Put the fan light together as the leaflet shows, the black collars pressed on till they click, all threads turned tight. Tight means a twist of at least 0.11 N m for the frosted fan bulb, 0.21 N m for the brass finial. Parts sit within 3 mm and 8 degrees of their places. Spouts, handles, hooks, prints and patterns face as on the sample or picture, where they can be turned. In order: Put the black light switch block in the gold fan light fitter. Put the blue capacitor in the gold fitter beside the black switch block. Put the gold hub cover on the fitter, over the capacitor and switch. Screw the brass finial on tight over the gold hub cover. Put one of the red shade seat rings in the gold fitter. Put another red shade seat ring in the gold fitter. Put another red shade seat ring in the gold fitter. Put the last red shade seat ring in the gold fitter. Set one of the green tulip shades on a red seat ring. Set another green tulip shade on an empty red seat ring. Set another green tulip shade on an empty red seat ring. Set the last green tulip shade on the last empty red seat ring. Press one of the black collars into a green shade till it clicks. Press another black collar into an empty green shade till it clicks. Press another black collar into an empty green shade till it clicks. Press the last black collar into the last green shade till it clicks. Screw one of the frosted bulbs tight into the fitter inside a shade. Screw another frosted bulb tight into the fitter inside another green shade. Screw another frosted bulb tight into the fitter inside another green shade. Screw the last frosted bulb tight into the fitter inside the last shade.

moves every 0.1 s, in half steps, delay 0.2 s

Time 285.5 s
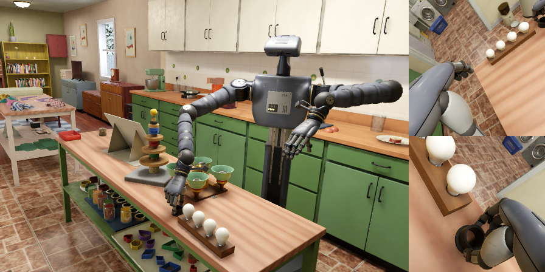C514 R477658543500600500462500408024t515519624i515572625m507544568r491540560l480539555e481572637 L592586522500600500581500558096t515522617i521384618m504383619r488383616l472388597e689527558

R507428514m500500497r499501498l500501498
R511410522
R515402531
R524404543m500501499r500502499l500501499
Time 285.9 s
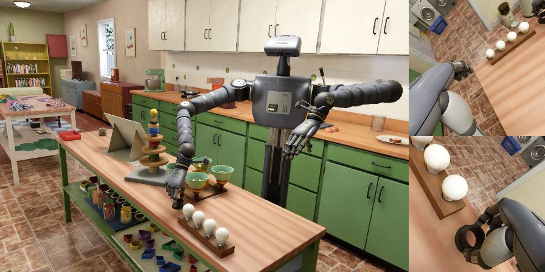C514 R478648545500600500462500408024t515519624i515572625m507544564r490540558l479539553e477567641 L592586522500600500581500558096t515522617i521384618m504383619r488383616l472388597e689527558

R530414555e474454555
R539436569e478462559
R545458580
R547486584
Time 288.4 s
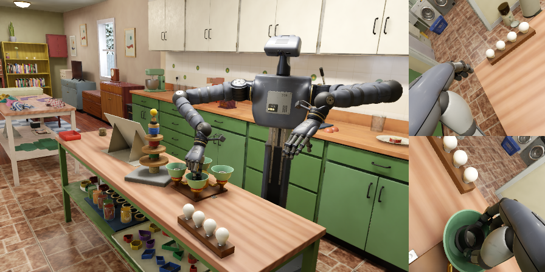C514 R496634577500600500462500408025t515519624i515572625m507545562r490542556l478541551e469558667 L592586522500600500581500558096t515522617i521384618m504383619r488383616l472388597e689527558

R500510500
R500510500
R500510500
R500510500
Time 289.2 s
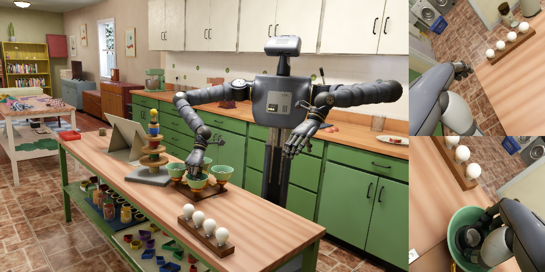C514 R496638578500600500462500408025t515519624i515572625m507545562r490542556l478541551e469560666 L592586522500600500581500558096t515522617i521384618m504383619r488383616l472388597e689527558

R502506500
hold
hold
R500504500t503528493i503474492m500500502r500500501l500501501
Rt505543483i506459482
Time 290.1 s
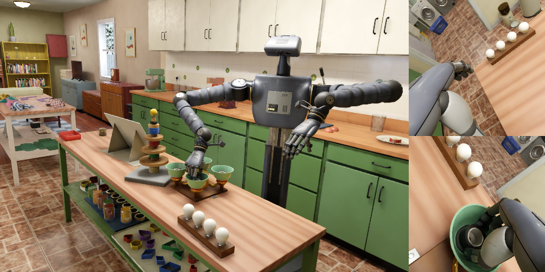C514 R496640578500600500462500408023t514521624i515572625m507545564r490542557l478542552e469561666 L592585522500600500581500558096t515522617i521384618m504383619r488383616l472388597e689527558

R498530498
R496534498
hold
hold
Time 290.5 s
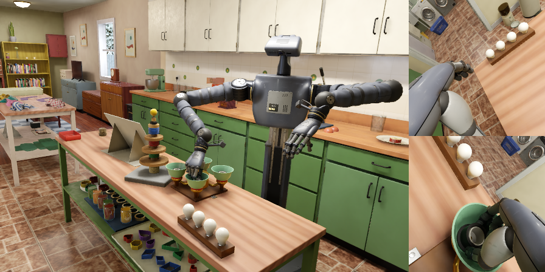C514 R497641578499600499462499408022t514522623i515574624m507545563r490543556l478542551e470561666 L592585523500600500581500558096t515522617i521384618m504383619r488383616l472388597e688527558

hold
R496522498
R496514498
R496508498
R498502496
R498500496
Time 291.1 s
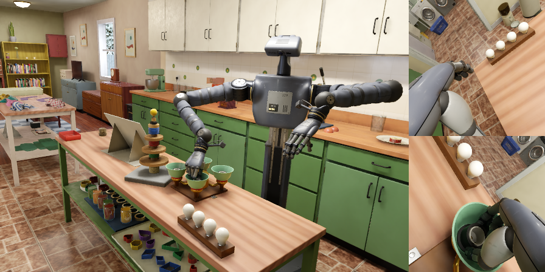C514 R496641578500600500462499408022t514521623i515573624m507545563r490543556l478542551e470561666 L592585523500600500581500558096t515522617i521384618m504383619r488383616l472388597e689527558

R498498496
hold
R498496496
hold
hold
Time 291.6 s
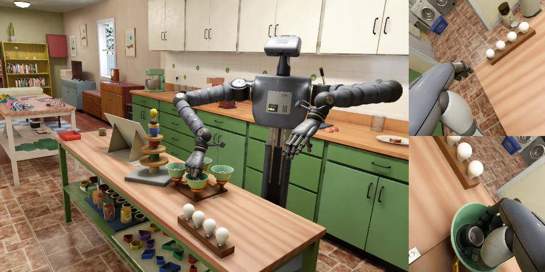C514 R496641578500600500462500408022t515521624i515573624m507545563r490543556l478542551e469561666 L592585522500600500581500558096t515522617i521384618m504383619r488383616l472388597e689527558

R500500500
hold
hold
hold
R500500500
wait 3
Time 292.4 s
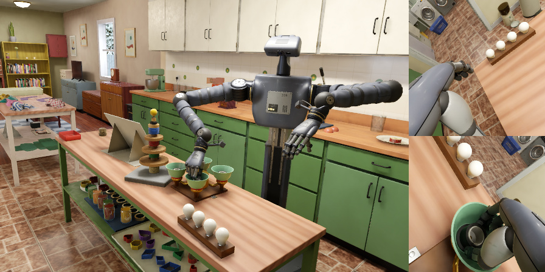C514 R496641578500600500462500408022t515522624i515574624m507545563r490543556l478542551e469561666 L592585522500600500581500558096t515522617i521384618m504383619r488383616l472388597e689527558

Rt506546479i508452478
R500498498t502524494i503475494
R498496496t500499500i501500500
R498496496t500499500i500502500
Rt500499500i500504500
Rt500499499i499504500
Ri500504500
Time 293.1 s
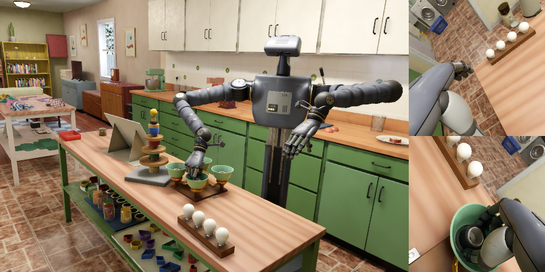C514 R496640578500600500462500408027t515518624i516575624m507545563r490543556l478542551e469561666 L592586522500600500581500558096t515522617i521384618m504383619r488383616l472388597e689527558

Ri500505500
hold
Rt500499500i499506500
R500498500i499507500
hold
Ri500507500
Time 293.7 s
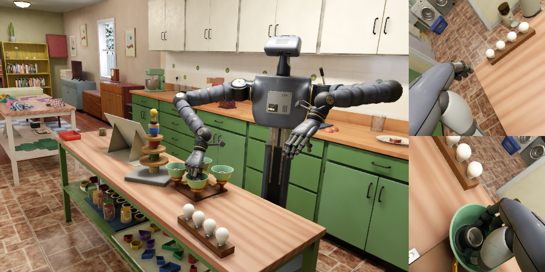C514 R496640578500600500462500408027t515518623i516576624m507545563r490543556l478542551e469561666 L592585522500600500581500558096t515522617i521384618m504383619r488383616l472388597e689527558

R500494498t500499499
R500486498t501499499
R498478498t501500500i500505500
R498472500t500500501
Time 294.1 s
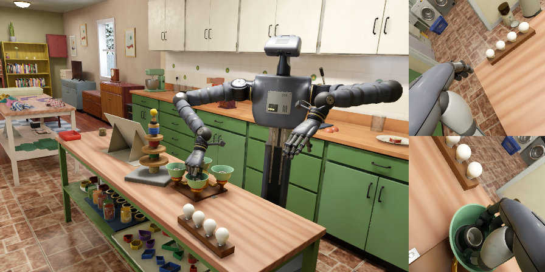C514 R496639578500600500462500408029t515517623i515579624m507545563r490543556l478542551e469560666 L592585522500600500581500558096t515522617i521384618m504383619r488383616l472388597e689527558

R500464500i500499500m500500501
R502460500t500498501i500496501m500499505r500500503l500500503
R502464502t500499501i500494501m500500506r500499504l501498505
R500470500m500500506r500498507l500499503
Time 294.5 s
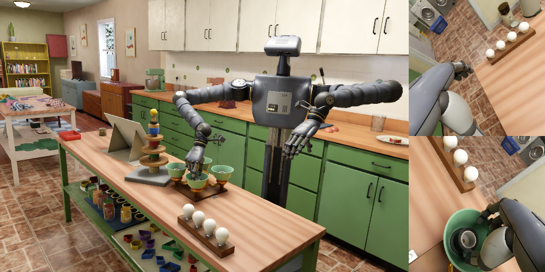C514 R496633577500600500462500408032t515516623i515583624m507545563r490543556l478542551e469558668 L592586522500600500581500558096t515522617i521384618m504383619r488383616l472388597e689527558

R500482500t500501500m500500506l501498505
Rr499500503
Rm499500503r500500502
Rl500500502
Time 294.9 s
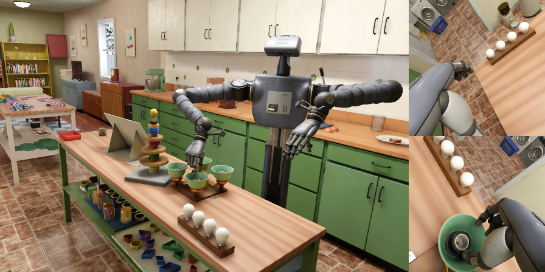C514 R496627578500600500462500408030t515516624i515577625m507544571r490541563l478540556e468556669 L592586522500600500581500558096t515522617i521384618m504383619r488383616l472388597e689527558

Rm500500501
Rt500499501i500502501m500500502r500500501
Rt500492502i501510502m500501514
Rt500483501i505519501m499517537
Rt500477499i506520499m499540546r500499500
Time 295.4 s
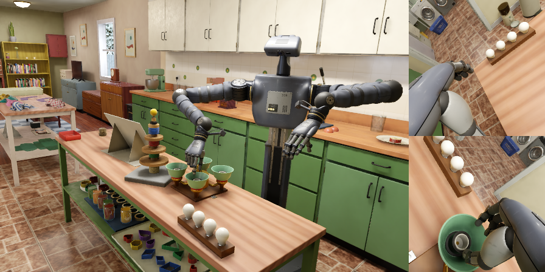C514 R496627578500600500462500408031t515515625i515579626m506544576r490541565l478539560e468556669 L592586522500600500581500558096t515522617i521384618m504383619r488383616l472388597e689527558

Rt500480497i507517497m501552532
Rm501542511r500499500
Rm501525502
Rm500512500
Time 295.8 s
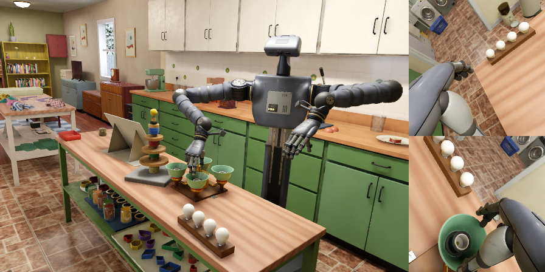C514 R496627578500600500462500408090t515490624i523603625m506589625r490540566l478539560e468556669 L592586522500600500581500558096t515522617i521384618m504383619r488383616l472388597e689527558

hold
hold
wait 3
R498498488500502500500t500512501i500489501m500492500
R497496472t500517501i500485501m500488500
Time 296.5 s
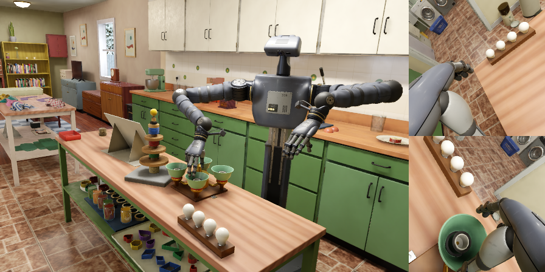C514 R496627578500600500462500408096t515488623i524605624m506607625r490540566l478539560e468556669 L592586522500600500581500558096t515522617i521384618m504383619r488383616l472388597e689527558

R494494446500506500500t500515501i500487500m500488500
R493494426500508500500t500512500i500489500m500488500
R490498410500510500500t500506500i500495500m500488500
R488502398500510500500t500504500i500495500m500495500
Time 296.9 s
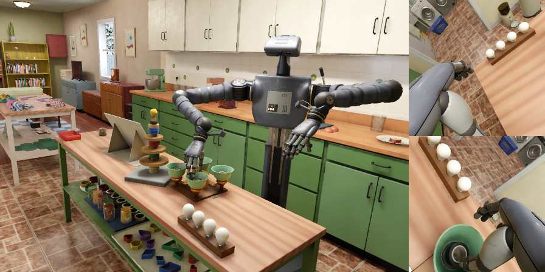C514 R495626569500600500459500409072t515504624i524590625m506594625r490540566l478539560e469557664 L592585522500600500581500558096t515522617i521384618m504383619r488383616l472388597e689527558

R488508394500510500500t500501500i500499500e528510407
R488516396500510500500t500507500i500496500m500498500l500500499
R488524398498510502500t500501500i500499500l501500500
R490530402498508502500t500506500i500496500m500496500l501500499
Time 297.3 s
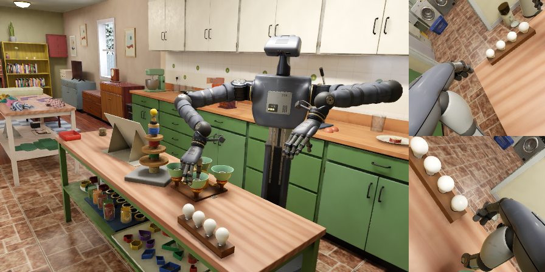C514 R493627548501600501452501412060t515510624i524584625m506586625r490540566l478539560e473560645 L592586522500600500581500558096t515522617i521384618m504383619r488383616l472388597e689527558

R491530416498506502500t500497500i500501500m501499500l501500500
R491528434498506500500
R494522454
R497514470498502502500
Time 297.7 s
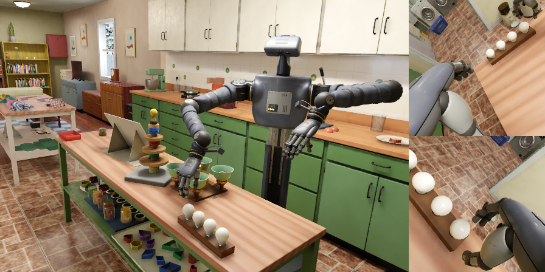C514 R491633529500600501448501415055t515513624i524582625m506583625r490540566l479539559e483564627 L592586522500600500581500558096t515522617i521384618m504383619r488383616l472388597e689527558

R497506486
hold
hold
R500500500
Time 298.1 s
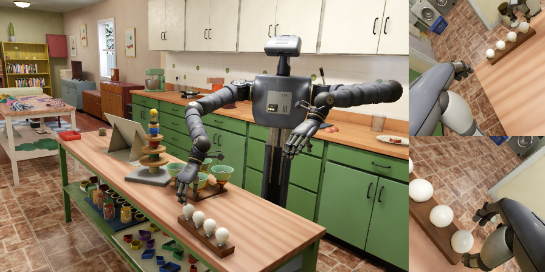C514 R490636523500600500446500416058t515510624i524583625m507583625r490540566l479539559e489566621 L592586522500600500581500558096t515522617i521384618m504383619r488383616l472388597e689527558

hold
R500502500
R500508502
R500518502
R500532500
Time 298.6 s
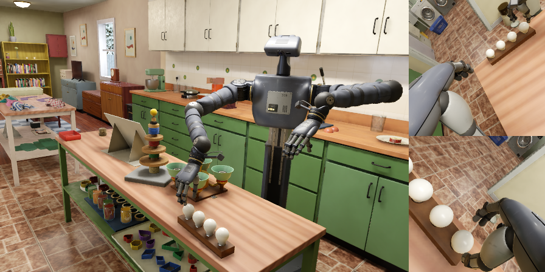C514 R490636523500600500446500416058t515510624i524583625m507583625r490540566l479539559e489566621 L592586522500600500581500558096t515522617i521384618m504383619r488383616l472388597e689527558

R500542500
R500540500
R500532500t500504500i500496500m500496500
R500524500t500505500i500495500m500495500
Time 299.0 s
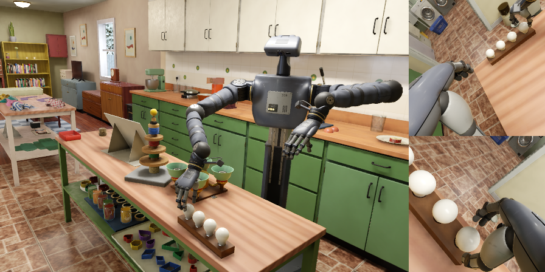C514 R490643523500600500446500416058t515510624i524583625m507583625r490540566l479539559e491569620 L592586522500600500581500558096t515522617i521384618m504383619r488383616l472388597e689527558

R500516502t500505500i500495500m500495500
R500508500t500504500i500495500m500495500
Rt500504500i500495500m500495500
Rt500504500i500495500m500495500
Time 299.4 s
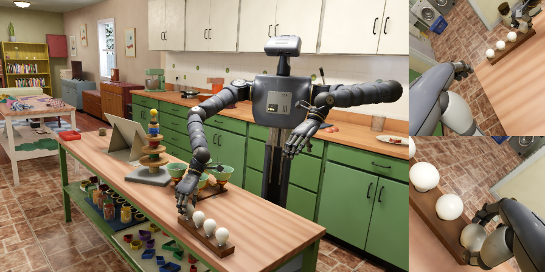C514 R490648523500600500446500416048t515515624i524578625m507578625r490540566l479539559e493572619 L592586522500600500581500558096t515522617i521384618m504383619r488383616l472388597e689527558

R500500500t500504500i500495500m500495500
Rt500501500i500499500m500499500
Rt500507499i500498500m500498499l500500499
Rt501513498i499496499m499495498r500500497l500500498
Rt501515498i499494499m499493498l500500497
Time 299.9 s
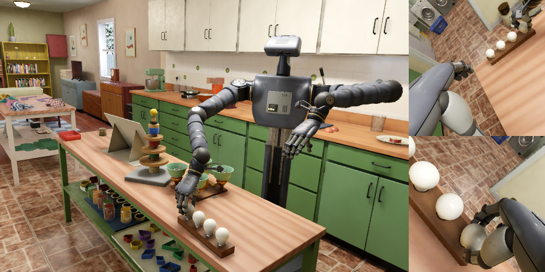C514 R490648523500600500446500416041t515517625i524573626m507573626r490540566l479539559e493572619 L592586522500600500581500558096t515522617i521384618m504383619r488383616l472388597e689527558

Ri499493499r500500497
Rt501514497i499491498m500491498r500500497l501500497
Rr500500497
R500488500m500492498r500500497l500501498
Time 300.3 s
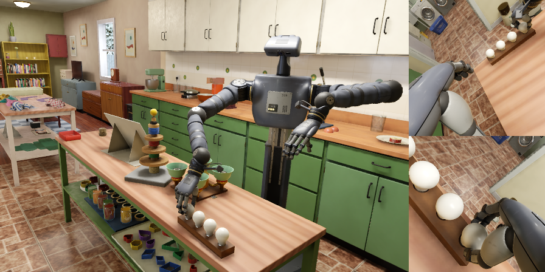C514 R490648523500600500446500416039t515519624i524573626m506573625r490540563l479539557e493572619 L592586522500600500581500558096t515522617i521384618m504383619r488383616l472388597e689527558

R500476502t501515497i499493499r500500497l500500498
R500464502
R498460506r500501498l500501498
R491458524
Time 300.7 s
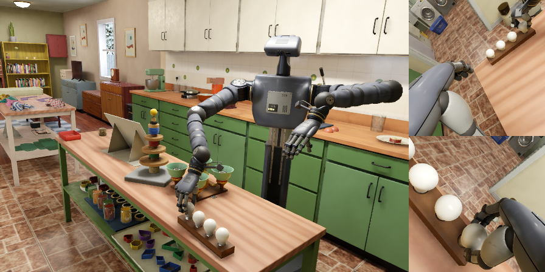C514 R490646523499600500446500416038t515519624i523572625m506572625r491540559l479540554e492571620 L592586522500600500581500558096t515522617i521384618m504383619r488383616l472388597e689527558

R484460547500498498500
R473460569500496498500t500515498r499501499l500501499
R469462585
R470460591502496500500
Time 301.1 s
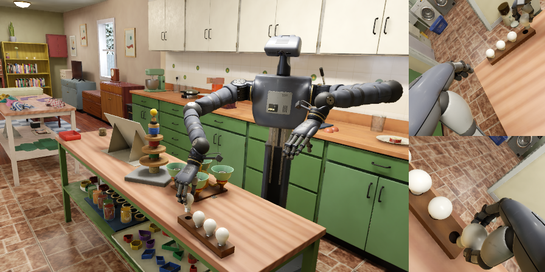C514 R488637528500600500447500415038t515519624i523573625m506572625r491540557l479541552e485566625 L592586522500600500581500558096t515522617i521384618m504383619r488383616l472388597e689527558

R472458593502494500500r500502499
R472458591
R472460591500496500500
R474460593
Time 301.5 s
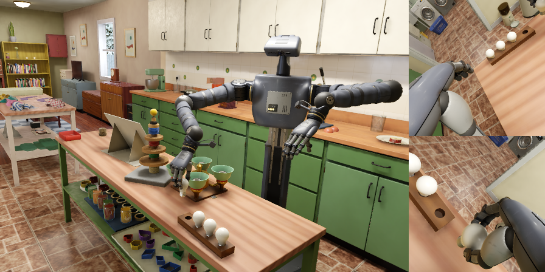C514 R482629547500600500449500414038t515519624i523572625m506572625r490542556l478541551e474560644 L592586522500600500581500558096t515522617i521384618m504383619r488383616l472388597e689527558

R476462595
R478464597502498498500
R480470597502496498500
R482478599
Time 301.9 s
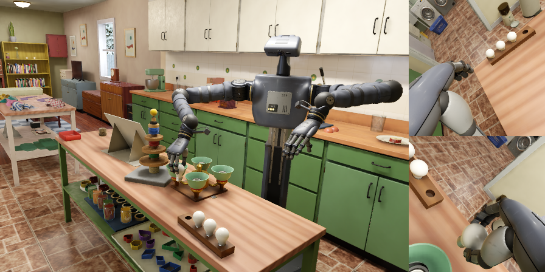C514 R476620567499600499451499413038t515519624i523572625m506572625r490543556l478541551e468554665 L592586522500600500581500558096t515522617i521384618m504383619r488383616l472388597e689527558

R484488601
R488498601500498500500
R490510596
R493520582
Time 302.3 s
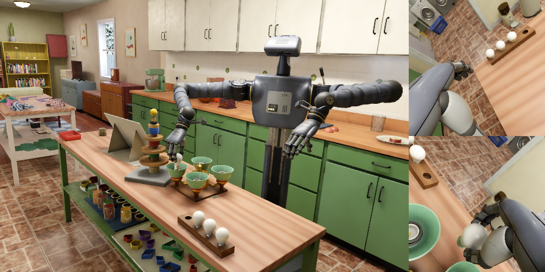C514 R472615588500600500452500412038t515519624i523572625m506572625r490543556l478541551e469548687 L592586522500600500581500558096t515522617i521384618m504383619r488383616l472388597e689527558

R496524562
R498522542
R499520526502498498500
R500512512
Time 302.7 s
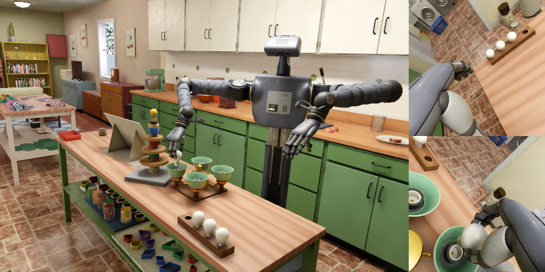C514 R470619605500600499453499412038t515519624i523572625m506572625r490543556l478541551e473542702 L592585522500600500581500558096t515522617i521384618m504383619r488383616l472388597e689527558

hold
hold
hold
R500502498
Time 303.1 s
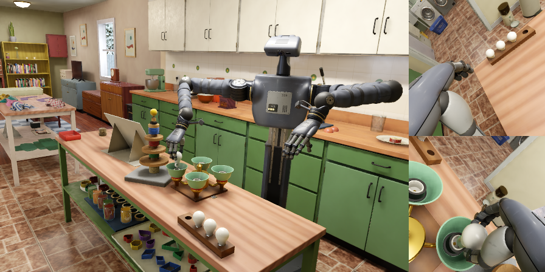C514 R470621609500600500454501411038t515519624i523572625m506572625r490543556l478541551e474541705 L592586522500600500581500558096t515522617i521384618m504383619r488383616l472388597e689527558

R500506498
R498510500
R498510500500500498500
R500510502
R500510502500500498500
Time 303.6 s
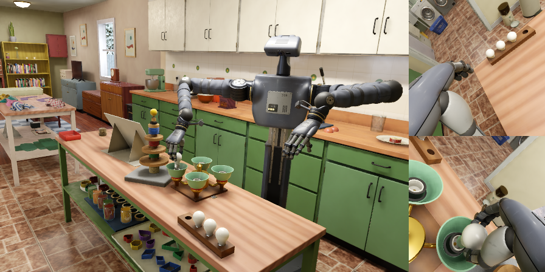C514 R470623609501600500454500411038t515519624i523572625m506572625r490543556l478541551e474542704 L592586522500600500581500558096t515522617i521384618m504383619r488383616l472388597e689527558

R500510500
R500510500
R500512500
R500510500
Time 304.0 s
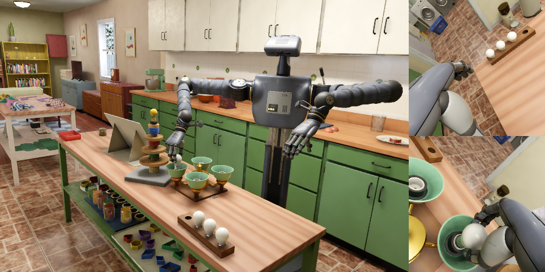C514 R470625609502600500454501411038t515519624i523572625m506572625r490543556l478541551e474542703 L592586522500600500581500558096t515522617i521384618m504383619r488383616l472388597e689527558

R500510500
R500510500
R502508500
hold
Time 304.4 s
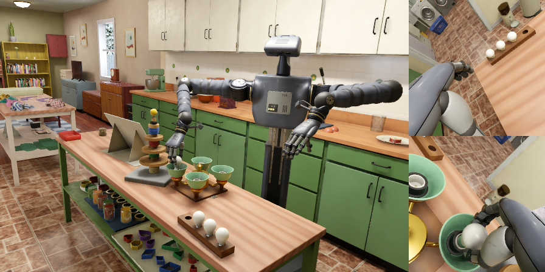C514 R470628609502600500454501411038t515519624i523572625m506572625r490543556l478541551e473542702 L592586522500600500581500558096t515522617i521384618m504383619r488383616l472388597e689527558

hold
R500502500
hold
R500502500500518500500t500513497m500494498
R500504500500552500500
R500504500500578500500t500512498i500494499
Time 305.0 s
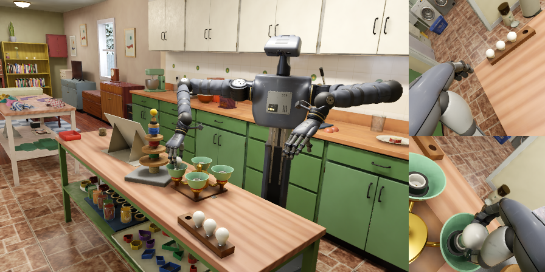C514 R470628609502600500454501411038t515519624i523572625m506572625r490543556l478541551e473543702 L592586522500600500581500558096t515522617i521384618m504383619r488383616l472388597e689527558

R500504500500594500500t501511498m500494499
R498504500500602500500
R498502500500604500500e483532413
R500502500502604500500i499495499m500495499
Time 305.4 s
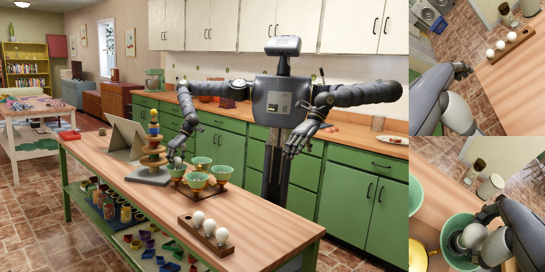C514 R470628609502600499417501444038t513519624i524572625m506573625r490543556l478541551e471546695 L592585522500600500581500558096t515522617i521384618m504383619r488383616l472388597e689527558

R500502500502604502500
R500502500502604502500
R500502500502604500500t502510499
R498502500502604500500
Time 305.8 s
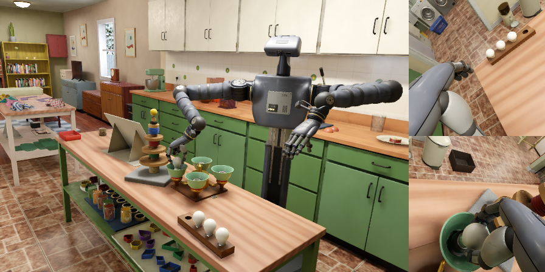C514 R470629609501600498401501516038t513519624i524572625m506572625r490543556l478541551e468553677 L592586522500600500581500558096t515522617i521384618m504383619r488383616l472388597e689527558

R500502500500604500500
R500502500500596500500t502507499i499497499m500497499e506508456
R500500500502562500500t501502500i500499500m500499500
R500500500502518500500t500499500i500501500m500501500
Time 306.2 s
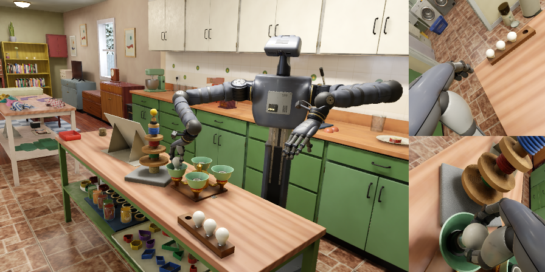C514 R470629609499600498439501580038t514519624i524572625m506572625r490543556l478541551e469559663 L592585522500600500581500558096t515522617i521384618m504383619r488383616l472388597e689527558

R500500500500462498500t500498500i500502500m500502500
R500498500500422498500t500497500i500503500m500503500
R500496500500404500500t500495500i500505500m500505500
R500496502500400500500i500507500m500507500r500497503l501498503
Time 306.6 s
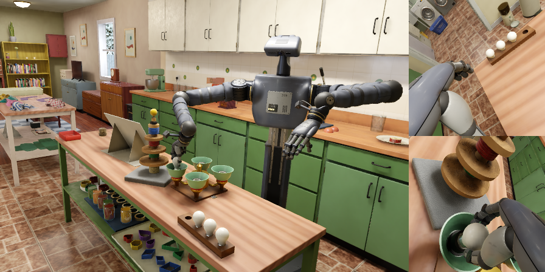C514 R470629609499600499452500588041t514518624i524573625m506574625r490543556l478541551e469558661 L592586522500600500581500558096t515522617i521384618m504383619r488383616l472388597e689527558

R500498502500400500500t501497500r500498506l500498505
R500498500500400500500r500499504l500499504
R500498500500400500500r500500506l500500502
R502498500500400500500l500500502
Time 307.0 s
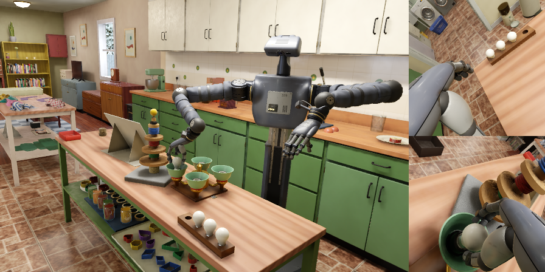C514 R470628609500600499406501534052t514513624i524580625m506581626r490540559l479540554e468554672 L592586522500600500581500558096t515522617i521384618m504383619r488383616l472388597e689527558

R502498502500400500500r500500504
R500498502500400500500l500500502
R498498500500400500500
R498498500500404500500l501500502
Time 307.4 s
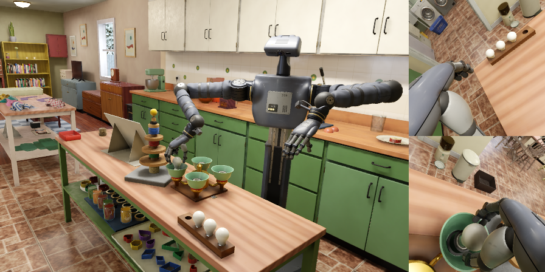C514 R470628609501600500408501462054t515512624i524581625m506582626r490540565l478540557e469548690 L592586522500600500581500558096t515522617i521384618m504383619r488383616l472388597e689527558

R498498500498420500500
R498498500498434498500
R498498500498442498500t500502500i500498500m500498500
R498496498498458500500t500505500i500495500m500495500
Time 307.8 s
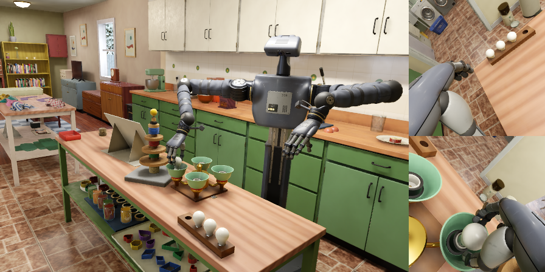C514 R470628609500600501453501412054t515512624i524581625m506582626r490540566l479539559e473543702 L592585522500600500581500558096t515522617i521384618m504383619r488383616l472388597e689527558

R498498498498476502500t500505500i500495500m500495500
R500500500500490500500t500504500i500495500m500495500
R500500500500496500500t500499500i500495500m500495500
Ri500495500m500495500
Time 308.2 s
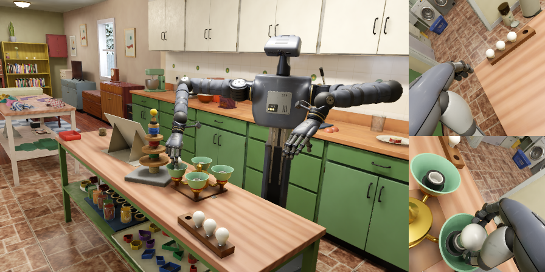C514 R470627609500600500482500402046t515516624i524577625m506577626r490540566l479539559e474542703 L592586522500600500581500558096t515522617i521384618m504383619r488383616l472388597e689527558

Rt500502500i499500500m500499499
Rt500509499i499499500m500499499r500500499l500500499
R500500504502516500500t501513499i500497500m500497499r500500497l500500497
R500500502502538500500t501511499i500496499
